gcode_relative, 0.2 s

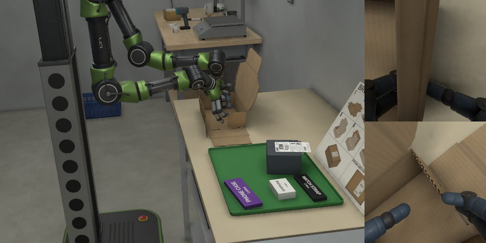R 553 -103 885, 46 0 -89, -50 -83 -26, 51, tips 0 -28 130, 12 29 131, -12 51 144. L 557 108 831, 7 -14 -99, 1 99 -14, 3, tips 0 8 127, 12 -12 129, -12 -12 128. Base. Camera 211 -1882 1589, 8 92 -38, 99 -11 -5

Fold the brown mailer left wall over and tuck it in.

T1 G91 G1 X-21.5 Y-9.8 Z21.4 A-4.6 B0.1 C9.1 S45.1
T1 M100 (middle) 0.0 -13.9 -6.5
T2 G91 G1 X-0.5 Y0.0 Z0.3 A0.0 B0.0 C0.0 S0.0
